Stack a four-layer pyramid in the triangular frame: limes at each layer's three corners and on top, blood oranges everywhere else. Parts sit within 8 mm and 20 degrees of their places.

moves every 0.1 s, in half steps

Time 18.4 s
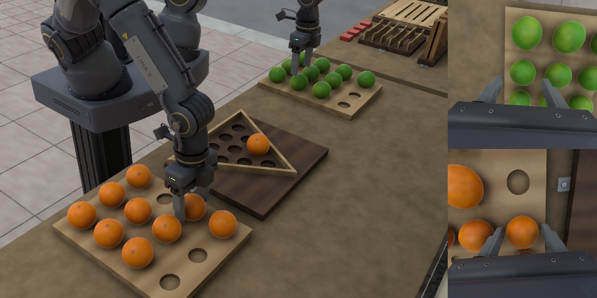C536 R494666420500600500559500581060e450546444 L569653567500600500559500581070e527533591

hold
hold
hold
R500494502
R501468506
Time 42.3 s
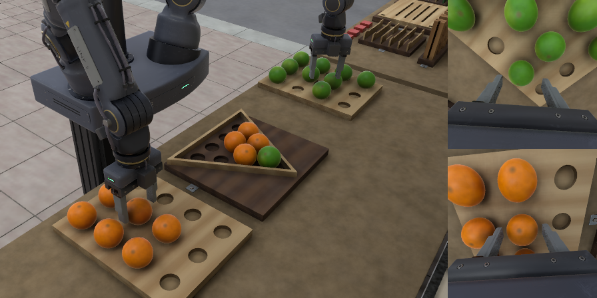C536 R466665415500600500559500581069e434539444 L586653556500600500600500507070e538543591

R498514502
R498504502
hold
hold
R500498500500500500484
hold
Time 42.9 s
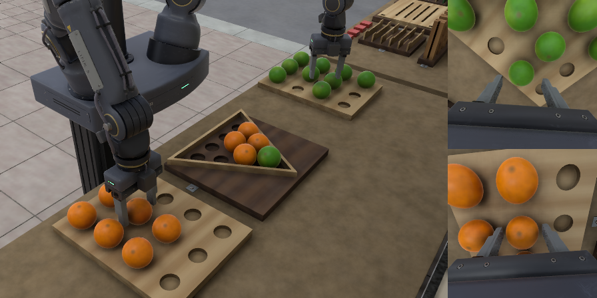C536 R466666416500600500559500581069e435540443 L586653556500600500600500507070e538542591

hold
R498500502
hold
hold
R500492502
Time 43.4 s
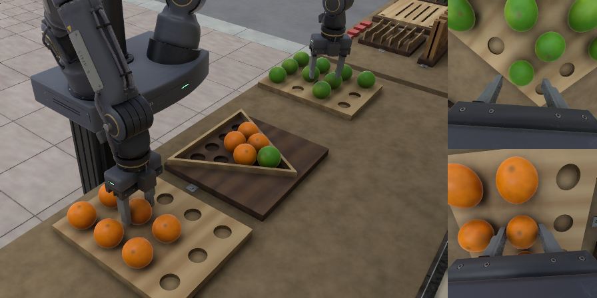C536 R466666416500600500559500581056e435540443 L586653556500600500600500507070e538543591

R501468506
R507440516
R522434545
R541442575
R551464595
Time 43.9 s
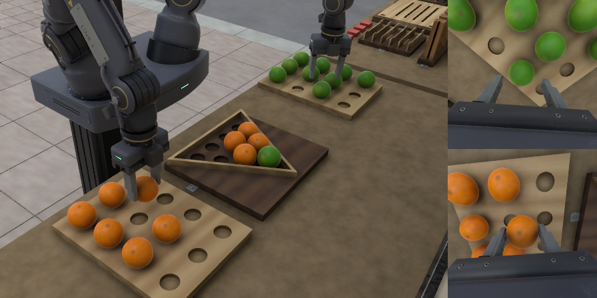C536 R471654424500600500559500581056e432533452 L586653556500600500600500507070e538542591

R556480602
R557492605
R557496605
R555498604
R555498604
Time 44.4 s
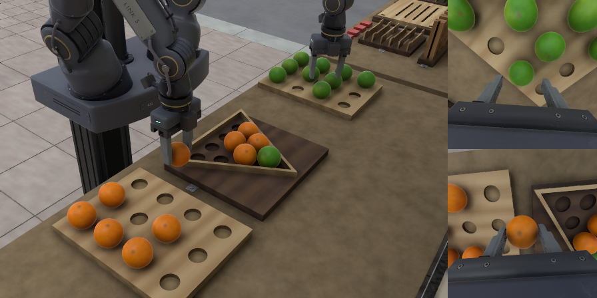C536 R486652450500600499559501581056e441529462 L586653556500600500600500507070e538543591

R554498602
R555498604
R555498604e552506538
R557500605
R556502602
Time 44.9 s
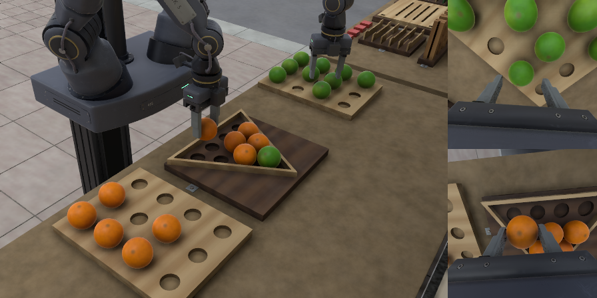C536 R500652476500600499559501581056e454529472 L586653556500600500600500507070e538542591

R554506600
R545516584
R533524561
R516518534
hold
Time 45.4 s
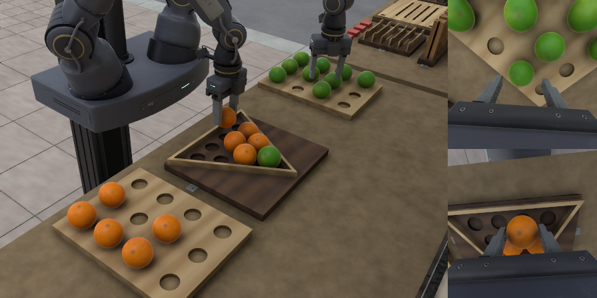C536 R511656495500600499559501581056e466533483 L586654556500600500600500507070e538542591

hold
hold
R498498500
hold
hold
R496498497
